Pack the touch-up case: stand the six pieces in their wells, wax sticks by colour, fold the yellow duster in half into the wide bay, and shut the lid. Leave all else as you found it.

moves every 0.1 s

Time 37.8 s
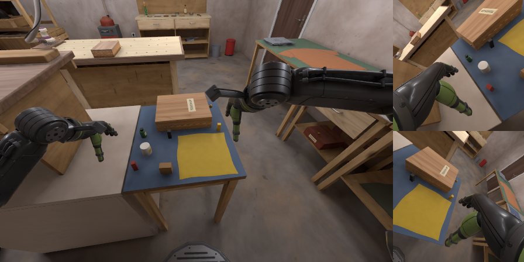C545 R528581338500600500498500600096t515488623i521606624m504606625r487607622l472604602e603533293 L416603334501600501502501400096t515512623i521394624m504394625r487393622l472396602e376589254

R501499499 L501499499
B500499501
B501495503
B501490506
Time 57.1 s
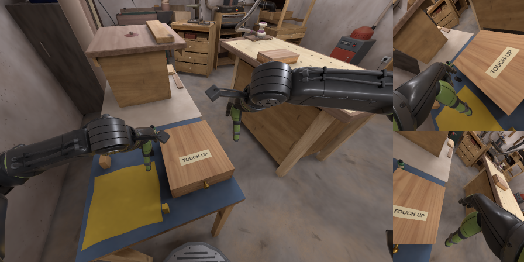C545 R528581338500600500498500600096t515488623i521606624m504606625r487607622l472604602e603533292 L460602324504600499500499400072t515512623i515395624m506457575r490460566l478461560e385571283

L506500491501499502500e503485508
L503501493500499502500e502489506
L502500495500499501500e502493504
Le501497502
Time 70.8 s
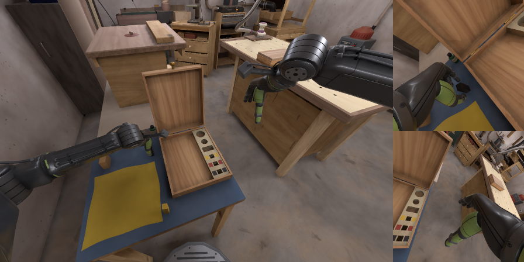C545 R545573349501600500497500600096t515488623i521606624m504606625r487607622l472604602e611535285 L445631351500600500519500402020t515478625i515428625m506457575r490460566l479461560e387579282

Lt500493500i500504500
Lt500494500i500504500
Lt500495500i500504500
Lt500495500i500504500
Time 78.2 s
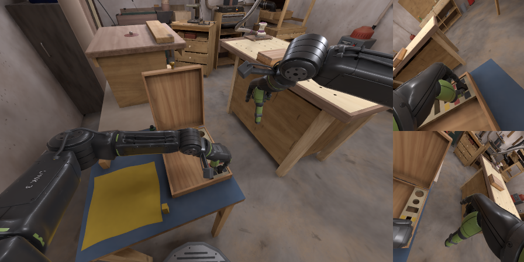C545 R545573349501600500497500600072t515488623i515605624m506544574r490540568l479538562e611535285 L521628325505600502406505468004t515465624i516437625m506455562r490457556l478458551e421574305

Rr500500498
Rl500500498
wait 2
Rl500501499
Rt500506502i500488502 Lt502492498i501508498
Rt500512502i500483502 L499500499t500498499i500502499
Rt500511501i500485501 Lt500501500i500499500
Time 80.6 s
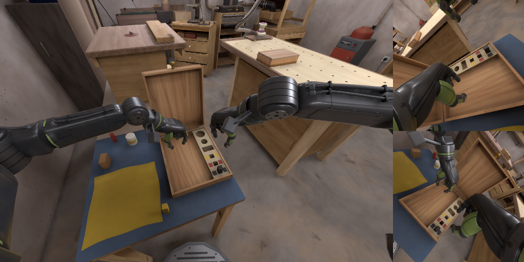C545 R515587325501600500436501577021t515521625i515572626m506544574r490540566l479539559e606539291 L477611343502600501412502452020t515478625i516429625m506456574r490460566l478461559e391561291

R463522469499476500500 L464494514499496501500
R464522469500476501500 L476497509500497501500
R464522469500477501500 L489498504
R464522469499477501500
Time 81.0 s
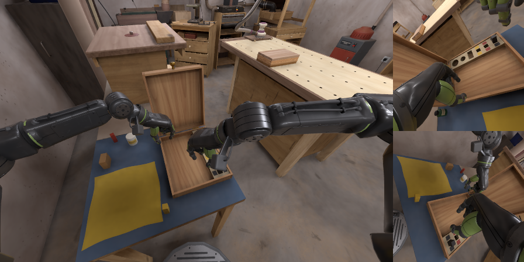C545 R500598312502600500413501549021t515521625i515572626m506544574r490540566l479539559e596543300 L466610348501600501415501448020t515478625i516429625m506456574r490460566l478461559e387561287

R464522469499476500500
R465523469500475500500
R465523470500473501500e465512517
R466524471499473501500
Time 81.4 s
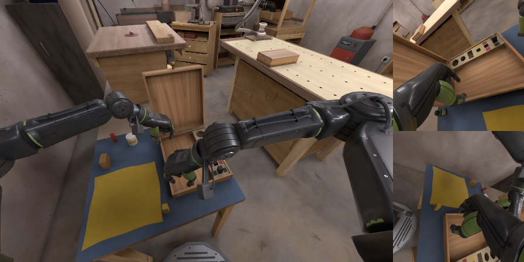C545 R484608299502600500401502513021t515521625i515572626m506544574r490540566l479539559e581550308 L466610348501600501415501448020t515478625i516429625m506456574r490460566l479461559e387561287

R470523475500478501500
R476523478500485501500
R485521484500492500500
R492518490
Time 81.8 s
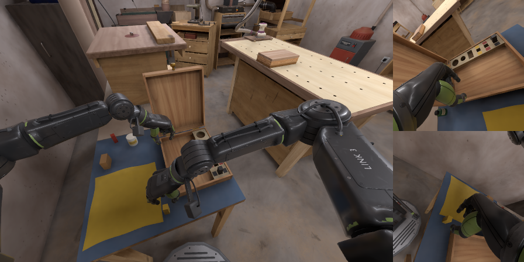C545 R473619290502600500401502489021t515521625i515572626m506544574r490540566l479539559e568557312 L466611348501600501415501448020t515478625i516429625m506456574r490460566l479461559e387561287

R497510495
hold
hold
hold
L500499499
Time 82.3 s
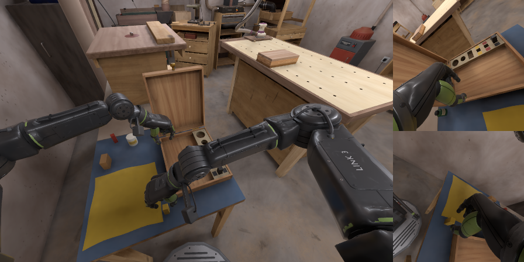C545 R472622289502600500401502489021t515521625i515572626m506544574r490540566l479539559e567559312 L466611348501600501414501448020t515478625i516429625m506456574r490460566l479461559e387561287

hold
R502499500
hold
hold
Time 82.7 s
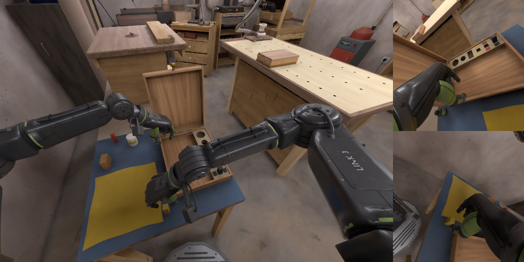C545 R472622289502600500401502489021t515521625i515572626m506544574r490540566l479539559e567559312 L466611348501600501415501448020t515478625i516429625m506456574r490460566l479461559e387561287

R501501499
R501506500501497501500
R500512501501495502500
R500514502500495501500
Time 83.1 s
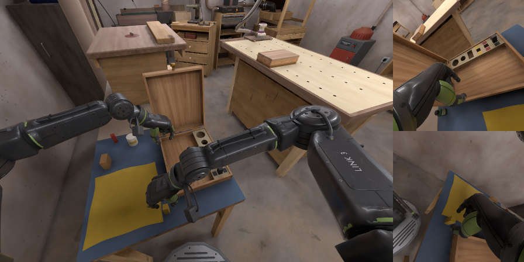C545 R472625290501600501401501485021t515521625i515572626m506544574r490540566l479539559e567561312 L466611348501600501415501448020t515478625i516429625m506456574r490460566l479461559e387561287

R500515501500497501500
R500515499
R501513499501499500500
R501507499
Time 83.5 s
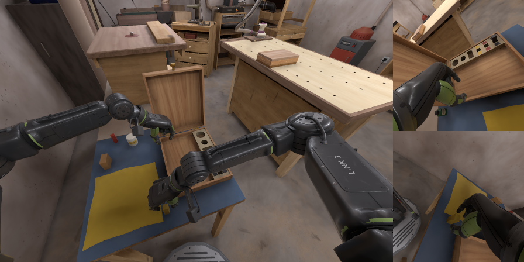C545 R472631290500600501402500482021t515521625i515572626m506544574r490540566l479539559e567565311 L466611348501600501415501448020t515478625i516429625m506456574r490460566l479461559e387561287

R501502499500500500500
hold
hold
Rt500506500i500494500
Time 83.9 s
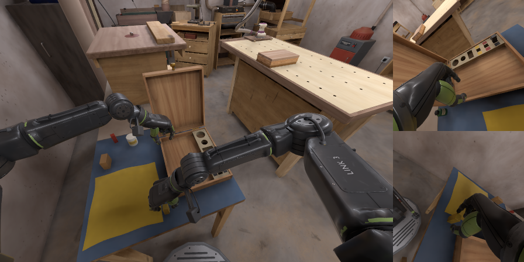C545 R472632290500600501402500482021t515521625i515572626m506544574r490540566l479539559e567566311 L466611348501600501415501448020t515478625i516429625m506456574r490460566l479461559e387561287

hold
Rt500506500i500494500
Rt500505500i500494500
Rt500505500i500494500
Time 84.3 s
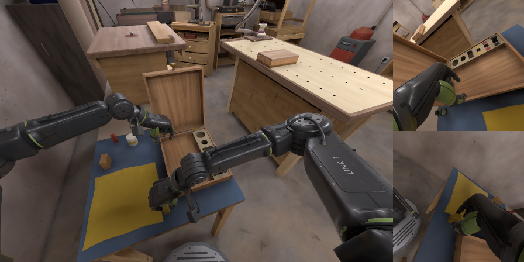C545 R472632290500600501402500482011t515528625i516565626m506544574r490540566l479539559e567566311 L466611348501600501415501448020t515478625i516429625m506456574r490460566l479461559e387561287

Rt500505500i500494500
Rt499505500i500493500
Rt500502499i500496499
Rt500506498i501493497m500500499r500500499l500500499
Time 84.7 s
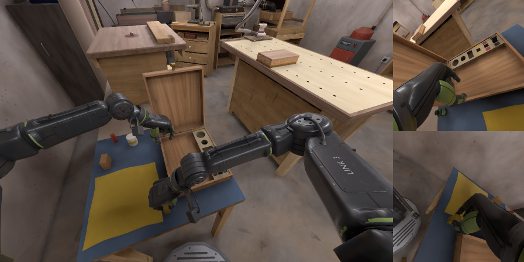C545 R472632290500600501402500482006t515530625i515560626m506544574r490540566l479539559e567566311 L466611348501600501415501448020t515478625i516429625m506456574r490460566l479461559e387561287

Rt501511497i502489496m500500497r500500497l500500497
R501497499t501513496i502489496
R501487499i502489496m500500497r500500497
R503475501m500500497r500500497l501501498
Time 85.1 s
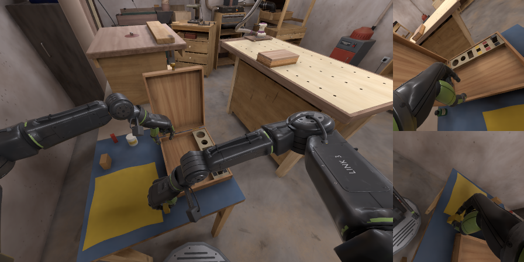C545 R472629290500600501402500482005t515532624i516560625m506544571r490540563l479539557e567564311 L466611348501600501415501448020t515478625i516429625m506456574r490460566l479461559e387561287

R508469508501504500500i502488496m500500497l501501498
R514468516502509501500m500500497r500500497l501501498
R521474522504518501500m500500497r500500497l500500498
R526483527506527502500
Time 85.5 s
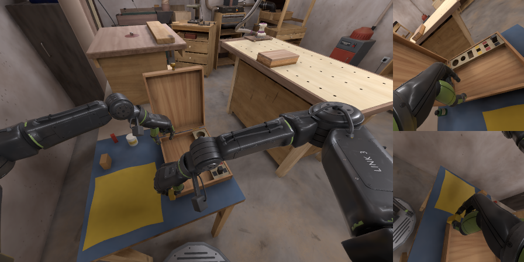C545 R477618297500600504400500496005t515532624i516560625m506544568r490540560l479540554e575557310 L466611348501600501415501448020t515478625i516429625m506456574r490460566l479461559e387561287

R530490533508531502500t502512497m500500497r500501497l500500498
R532494537508532502500
R533495539508532502500m500500497l500501498e524507488
R533495539508533502500e520505490
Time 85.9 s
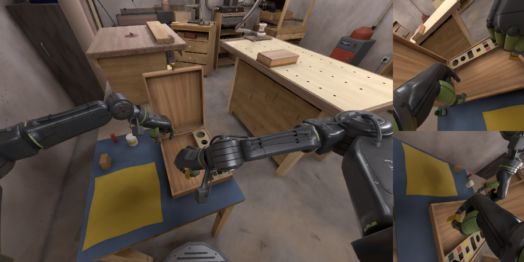C545 R492614315501599517412493547005t516532624i516560625m506544564r491541557l479541552e588559305 L466611348501600501414501448020t515478625i516429625m506456574r490460566l479461559e387561287

R533495539508532502500m500501498r499501499
R533496539508532502500
R531497537508532501500
R529499534508532501500r500502499
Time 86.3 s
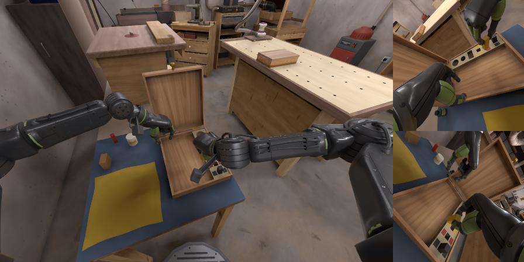C545 R506612332508596525444483581005t516532624i516560625m506545563r490542556l478541551e593562302 L466611348501600501415501448020t515478625i516429625m506456574r490460566l479461559e387561287

R524504529507526501500e496508501
R520510524505519501500
R513517515503511500500
R506520506
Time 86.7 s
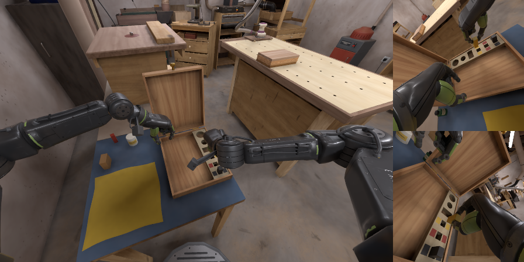C545 R514618341514595528466478591005t516532624i516560625m506545563r490543556l478541551e592567301 L466611348501600501415501448020t515478625i516429625m506456574r490460566l479461559e387561287

R502514501
hold
hold
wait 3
R499499499
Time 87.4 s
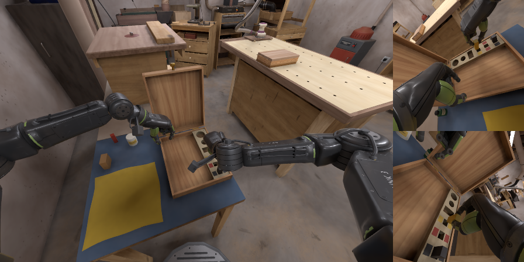C545 R514621342514595529466477591005t516532624i516560625m506545563r490543556l478541551e592569301 L466611348501600501415501448020t515478625i516429625m506456574r490460566l479461559e387561287

hold
hold
hold
R501503498500502499500
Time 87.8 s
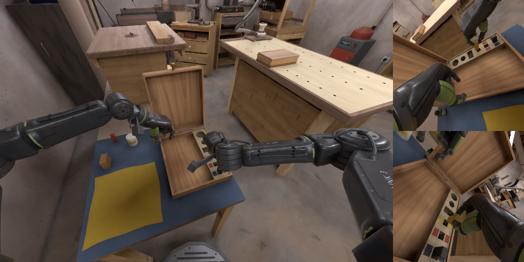C545 R514621342514595529466477591005t516532624i516560625m506545563r490543556l478541551e592569301 L466611348501600501415501448020t515478625i516429625m506456574r490460566l479461559e387561287

R501507498500503499500
R501508499500503499500
R501506499
R500503498
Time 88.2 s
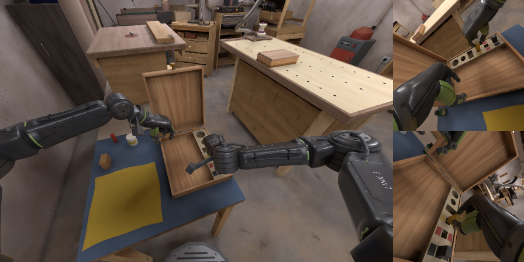C545 R514624342516595528469478592005t516532624i516560625m506545563r490543556l478541551e590571302 L466611348501600501415501448020t515478625i516429625m506456574r490460566l479461559e387561287

R500501497
R499500495
R498500494
R500501498496500502500
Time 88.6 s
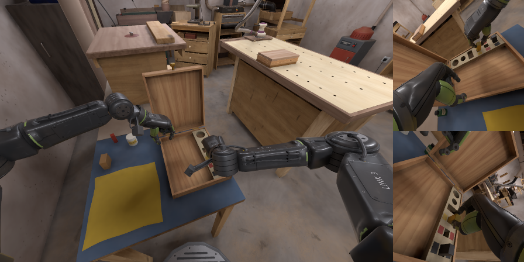C545 R513625340516595528469478592005t516532624i516560625m506545563r490543556l478541551e589572302 L466611348501600501415501448020t515478625i516429625m506456574r490460566l479461559e387561287

R502502502492500504500e506494498
R504503505489500505500
R504503506487500506500
R504504506487500506500
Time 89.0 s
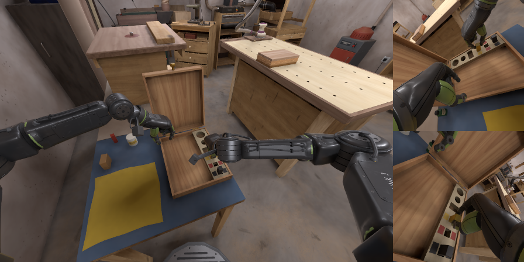C545 R514627342508599511470492595005t516532624i516560625m506545563r490543556l478541551e593570300 L466611348501600501415501448020t515478625i516429625m506456574r490460566l479461559e387561287

R504504506489500506500
R504506505492500504500
R503506504495500503500
hold
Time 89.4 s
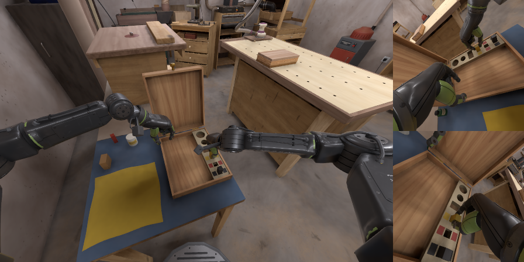C545 R515629344503600500470501595005t516532624i516560625m506545563r490543556l478541551e595570299 L466611348501600501415501448020t515478625i516429625m506456574r490460566l479461559e387561287

R501500500
hold
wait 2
Rt502509497i501491497 L493493502
R501500499t500503499i500497499 L485488505499497500500
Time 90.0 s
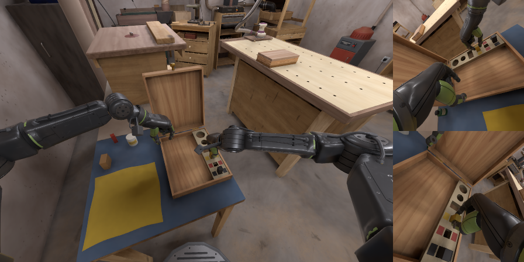C545 R515630344503600500470500595006t516532624i516560625m506545563r490543556l478541551e595570299 L464610348501600501414501448020t515478625i516429625m506456574r490460566l479461559e386561287

R500499499t500499500i500501500 L475490509498486497500
R500498499t500497500i500503500 L468496511497476495500
R500496499t500495500i500505500 L461501514497471493500
R500493499t500490500i500511500m500498503r500498504l500500503 L459504518497469493500
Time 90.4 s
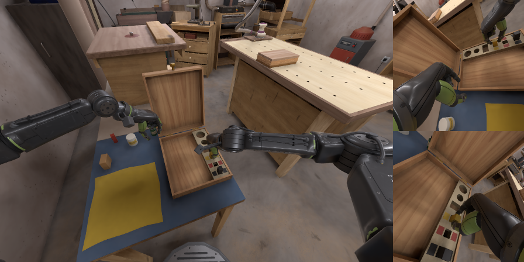C545 R515629344503600501470500595010t516528624i516563625m506545563r490543556l478541551e595570299 L451608354508600498434504425020t515478625i516429625m506456574r490460566l479461559e381560280

R501487499t499493500i499509500m500499503l500499503 L463505524496469493500
R504480498t499496500i499505500m500499509r500498507l501498506 L471505531496470494500e502498503
R514474494500504500500m500499507r500500504l500499503e511484496 L483506539497472495500
R526471488499507500500m500500506r500500504l500500503e521481489 L494506545498474495500
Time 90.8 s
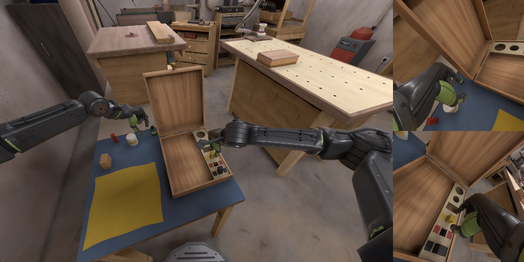C545 R518621343503600501472500596020t515522624i515572626m506543571r490541562l479540556e598566299 L439611367519598498473503404020t515478625i516429625m506456574r490460566l479461559e382560281

R538476482499510501500l500500502e529485480 L502508545497475495500
R545482479500511501500t500501500m500500502r500500502 L505512540497478496500
R546485478500512501500m500500502r500500502 L506515527499486498500
R543487479500511501500l500500501 L504516514
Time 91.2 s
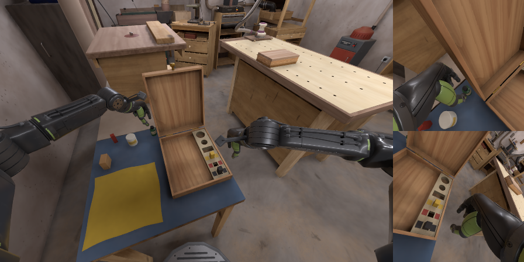C545 R535613335501600500488500599020t515522624i515572626m506543574r490541565l478540558e611560287 L439616384526597500503499400020t515478625i516429625m506456574r490460566l479461559e391563291

R534490483500509500500r500499501 L502510505
R523493488499507500500 L500503501
R511496494
L500500499
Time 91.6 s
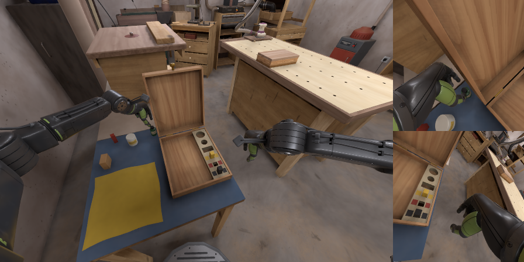C545 R546610330500600499498501600020t515522624i515572626m506543574r490540566l478540559e618559278 L440619386526597501504500400020t515478625i516429625m506456574r490460566l479461559e393565293

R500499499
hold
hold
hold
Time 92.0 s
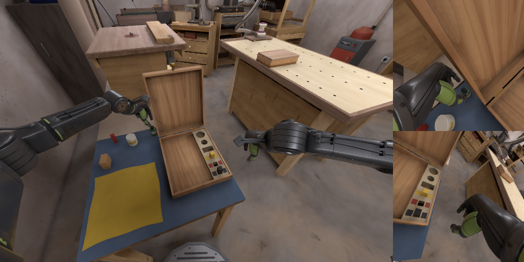C545 R546610330501600499498501600020t515522624i515572626m506543574r490540566l478540559e618559278 L440619386526597501504500400020t515478625i516429625m506456574r490460566l479461559e393565293

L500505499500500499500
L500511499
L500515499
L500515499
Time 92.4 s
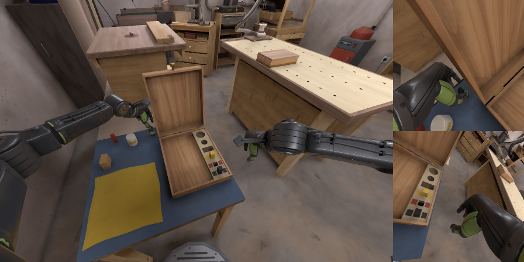C545 R546610330501600499498501600020t515522624i515572626m506543574r490540566l478540559e618559278 L440624386527596501504500400020t515478625i516429625m506456574r490460566l479461559e394567293

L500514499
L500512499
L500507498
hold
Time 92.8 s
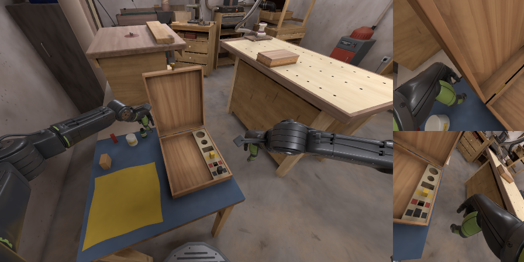C545 R546610330501600499498501600020t515522624i515572626m506543574r490540566l478540559e618559278 L440629386526596501504500400020t515478625i516429625m506456574r490460566l479461559e395569293

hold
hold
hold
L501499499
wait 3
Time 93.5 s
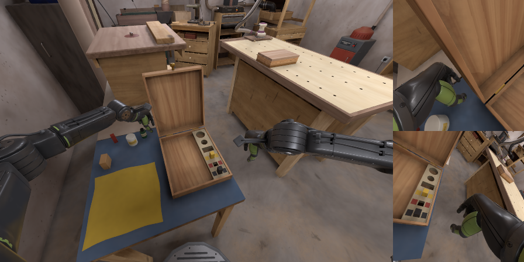C545 R546610330501600499498501600020t515522624i515572626m506543574r490540566l478540559e618559278 L440629386526596501504500400020t515478625i516429625m506456574r490460566l479461559e395569293

L500488499
L499477499
R500499499 L495468498500500504500
L489467494500500508500
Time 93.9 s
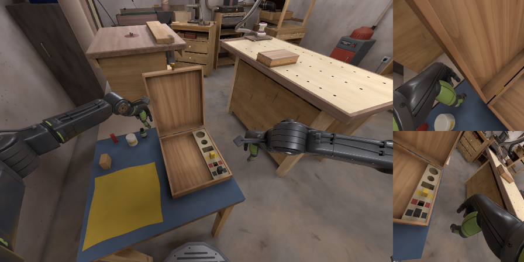C545 R546610330501600499498501600020t515522624i515572626m506543574r490540566l478540559e618559278 L439619385523597501504500400020t515478625i516429625m506456574r490460566l479461559e393566292

L479473491500500516500e493478498
L472487488499500521500e495481499
L479502491499500515500
L490513495
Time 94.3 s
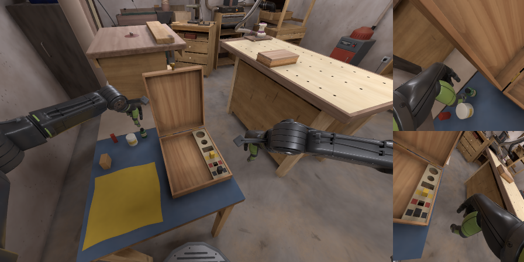C545 R546610330501600499498501600020t515522624i515572626m506543574r490540566l478540559e618559278 L429616382501600500504500400020t515478625i516429625m506456574r490460566l479461559e390559291

L497511498
hold
hold
hold
L500506498
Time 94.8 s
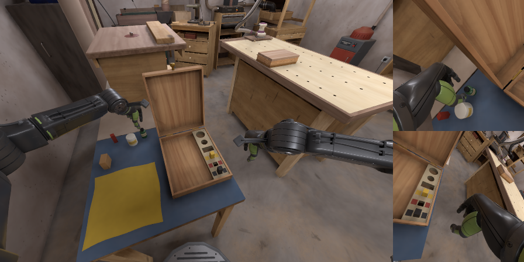C545 R546610330501600499498501600020t515522624i515572626m506543574r490540566l478540559e618559278 L428618382501600500504500400020t515478625i516429625m506456574r490460566l479461559e390560291

L499513499500500501500
L499517499
L499516499
L500516498
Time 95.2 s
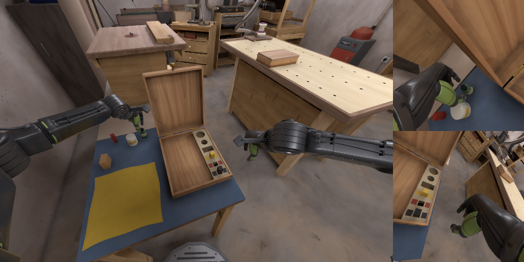C545 R546610330501600499498501600020t515522624i515572626m506543574r490540566l478540559e618559278 L428625382500600500504500400020t515478625i516429625m506456574r490460566l479461559e391563291

L500513499
L500508499
hold
hold
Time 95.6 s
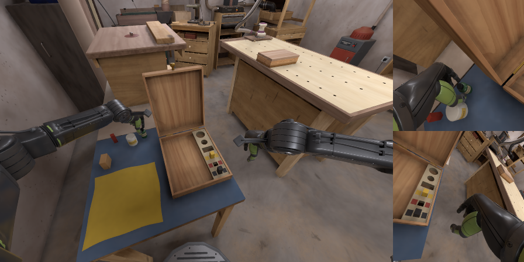C545 R546610330501600499498501600020t515522624i515572626m506543574r490540566l478540559e618559278 L428629382500600500504500400020t515478625i516429625m506456574r490460566l479461559e392565291

hold
Lt500494500i499504500
hold
Li500505500
Lt500495500i500505500
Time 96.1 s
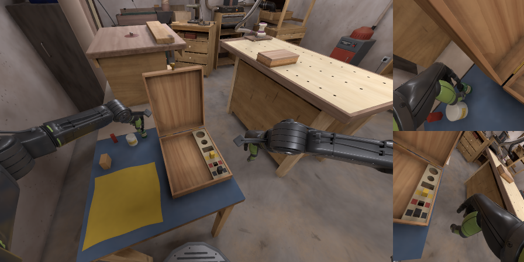C545 R546610330501600499498501600020t515522624i515572626m506543574r490540566l478540559e618559278 L428629382500600500504500400012t515472625i515433625m507456574r490460566l479461559e392565291

Lt500495500i500505500
Li500505500
Lt500495500i501505500
Lt500495500i501506500
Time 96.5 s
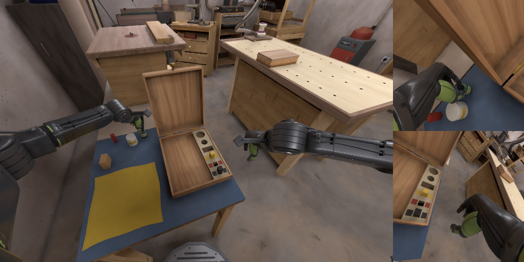C545 R546610330501600499498501600020t515522624i515572626m506543574r490540566l478540559e618559278 L428629382500600500504500400006t515468625i515437626m507456574r490460566l479461559e392565291

Lt500496499i500504499
Lt501493497i501507497m500500498r500499498l500500499
Lt501488496i502511496m500500497r500500497l501500497
Lm500500497r500500497
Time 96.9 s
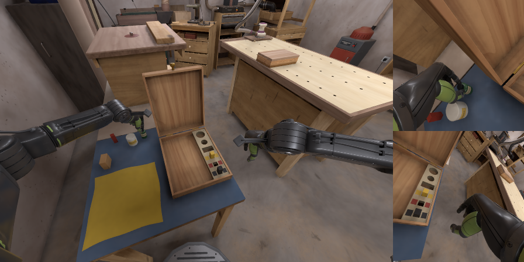C545 R546610330501600499498501600020t515522624i515572626m506543574r490540566l478540559e618559278 L428629382500600500504500400004t515467624i516439625m507456572r490460564l479461557e392565291

L500492497m500500497r500500497
L501481494i501511497m500500497r500500497l501500498
L504474483m500500497r500500497l500500498e488487491
L508474467501502500500e481487484
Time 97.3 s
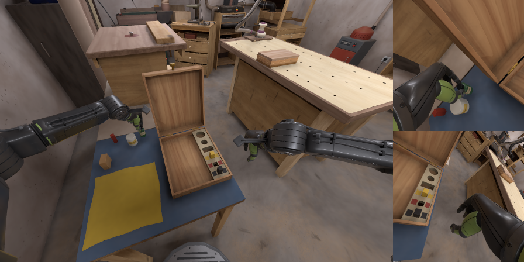C545 R546610330501600499498501600020t515522624i515572626m506543574r490540566l478540559e618559278 L429622376500600500504500400004t515467624i515439626m507456568r490460561l479461555e389563289

L516478459501503500500m500500497r500500497l500500498e480489481
L528483461
L540487470501504501500i502511496m500500497r500499497l500499498
L549490481502507501500
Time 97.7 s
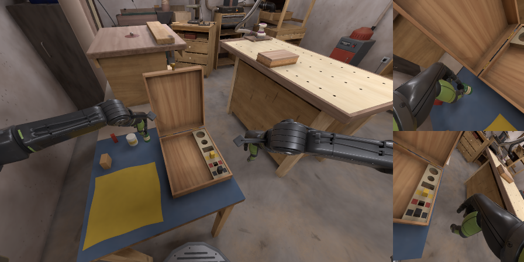C545 R546610330501600499498501600020t515522624i515572626m506543574r490540566l478540559e619559278 L442615363499600503498503400004t515467624i516439625m507456565r490460558l479460552e384560285

L554492490503509501500m500500497l500499499
L555492495503509501500m500499498r499499499l500499499e524499523
L555492498504509501500e529498525
L555493500504509501500e534499526
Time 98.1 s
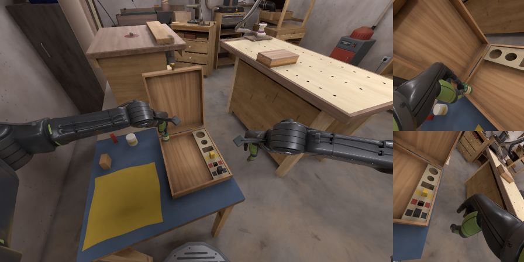C545 R546610330501600499498501600020t515522624i515572626m506543574r490540566l478540559e618559278 L466613361498600508485508402005t515467624i516439625m507455563r490459556l478459551e394560294

L555495501503509501500r500498499l500499499e535501524
L554495502504509501500e536500522
L554495503504509501500
L553498503505510501500
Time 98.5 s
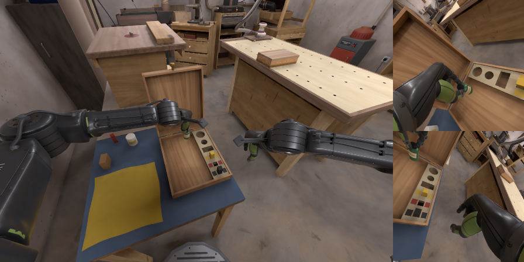C545 R546610330501600499498501600020t515522624i515572626m506543574r490540566l478540559e618559278 L489611363497599513471512405005t515467624i516439625m507455563r490457556l478458551e409559304

L549500502504509501500
L543504501502505500500
L532509501501502500500
L519516500e521508504
